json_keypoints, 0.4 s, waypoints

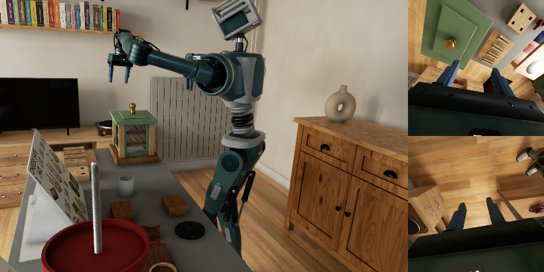R 574 -480 298, 0 0 -100, -83 56 0, 44. L 532 274 407, 17 1 -99, 38 92 8, 69. Base. Camera -564 1466 593, 44 -86 -27, -88 -47 6
{"right": {"points": [573.0, -480.4, 418.3, 600.1, -498.5, 298.4, 547.0, -462.4, 298.1]}, "left": {"points": [512.1, 271.9, 525.8, 549.5, 314.7, 411.0, 515.2, 232.4, 404.0]}, "base": [0.0, 0.0, 0.000]}

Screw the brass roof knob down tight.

{"done": true}
